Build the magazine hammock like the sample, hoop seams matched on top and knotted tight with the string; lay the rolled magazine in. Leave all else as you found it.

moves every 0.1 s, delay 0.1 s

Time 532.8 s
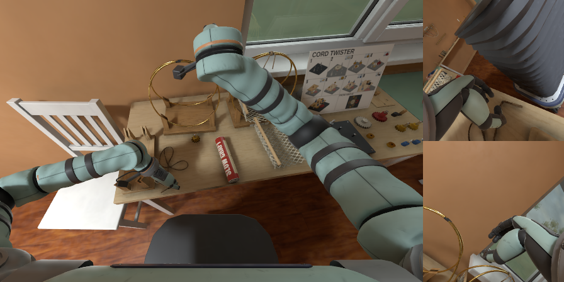C557 R499554354501581559498441581026t513520604i518559606m504559605e561576302 L460642290492600503406492533011t514478590i514444591m505463562e380583263 E500550

L501498496502514504500t500500501i500499501m500500501
L501498496502515503500
L500498496502515503500
L499498495502515504500
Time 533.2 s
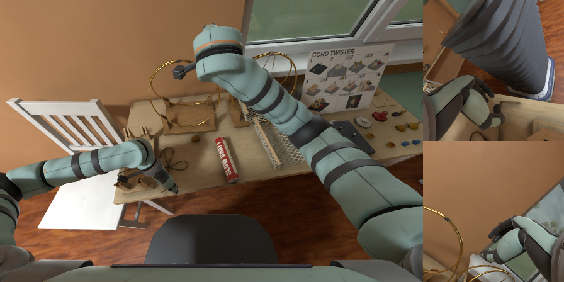C557 R499554354501581559498441581026t513520604i518559606m504559605e560576302 L459642289489599509416486553010t514477591i515444592m505464562e382582267 E500550

L499498496502514504500
L500498497501512503500
L501498497501510502500
L500498497501507502500
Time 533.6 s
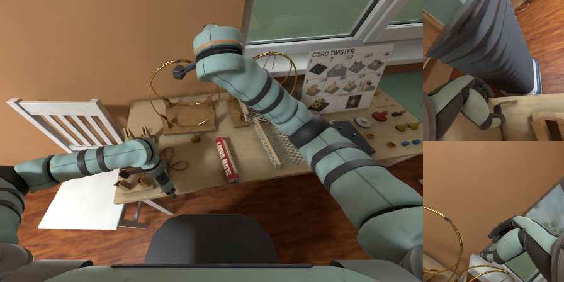C557 R499554354501581559498441581026t513520604i518559606m504559605e560576302 L459642288486598513428481567011t514477591i515444592m505464562e385581271 E500550

L500499498500504502500
hold
hold
hold
L500503500501500499500
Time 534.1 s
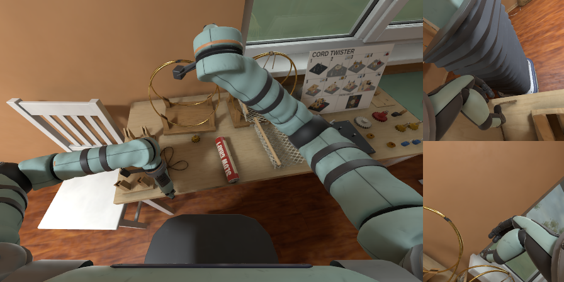C557 R499554354501581559498441581026t513520604i518559606m504559605e560576302 L458642287485598515433479572011t514477591i515444592m505464562e386581273 E500550

L499508501
L499510501e502510495
L500509501
L500506500
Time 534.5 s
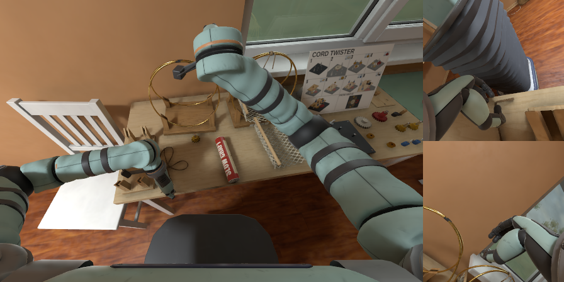C557 R499554354501581559498441581026t513520604i518559606m504559605e560576302 L458645288486598516433479571011t514477591i515444592m505464562e386584271 E500550

hold
hold
Lt500497500i500503500
Lt500495500i500505500
Li500505500
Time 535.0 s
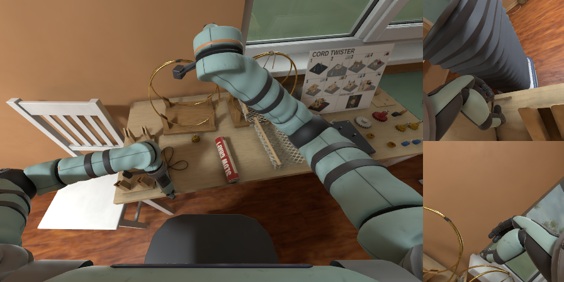C557 R499554354501581559498441581026t513520604i518559606m504559605e560576302 L458647288486598516433479571011t514477591i515444592m505464562e386585270 E500550

Li501505500
Li501505500
Li501506500
Lt500499500i500506500
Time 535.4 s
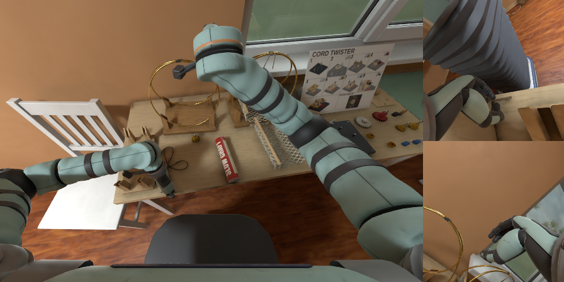C557 R499554354501581559498441581026t513520604i518559606m504559605e560576302 L458647288486598516433479571003t515472591i515450592m505464562e386585270 E500550

Lt500497499i500506499
Lt500496499
Lt500496499
Lt500496500i501505499
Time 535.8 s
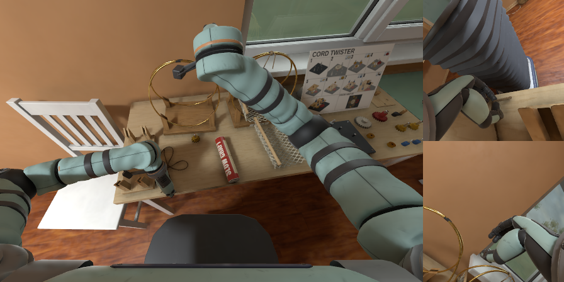C557 R499554354501581559498441581026t513520604i518559606m504559605e560576302 L458647288486598516433479571000t515470590i516456592m505464562e386585270 E500550

Lt500496500
Lt500495500
Lt500497498i500503498
Lt501494497i501506496m500500498
Lt501493496i501507495m500500497
hold
Li501506496m500500497
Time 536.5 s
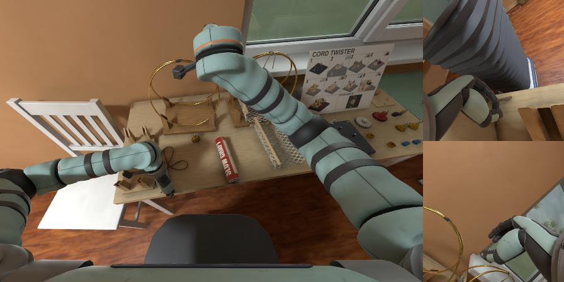C557 R499554354501581559498441581026t513520604i518559606m504559605e560576302 L458647288486598516433479571000t515469591i516457592m505463561e386585270 E500550

Lm500500497
hold
Lm500500497
Rt500502500i500496500m500498500 Li501507496
Ri500497499m500499500 L501497500t501492496i501508495m500500497
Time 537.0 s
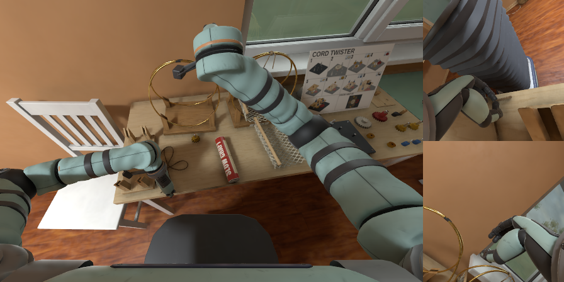C557 R499554354501581559498441581026t513520604i518559606m504559605e560576302 L458647288486598516433479571000t515469591i516457592m505463557e386585270 E500550

Rt500507499i500495499m500498500 L501495500
Rt499500500i500499500m500500501 L500494501m500500498
Rt500504499i500497500m500499500 L500492501500499500500t501491496m500499498
Rt500499500i500500501m500498500 L501491501i500508495
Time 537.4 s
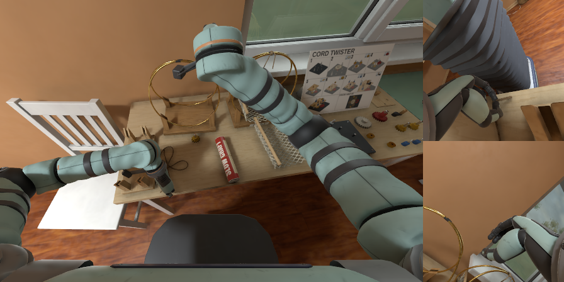C557 R499554354501581559498441581019t513524604i518555605m504557605e560576302 L458646289486598516433479571000t515469591i518457592m505463554e386584271 E500550

Rt500503499i500499499m500498499 L501490502500498499500
Rt500499500i500501500m500499500 L500488503500497499500
Rt500499501 L500487504500496499500
L500486505499495498500
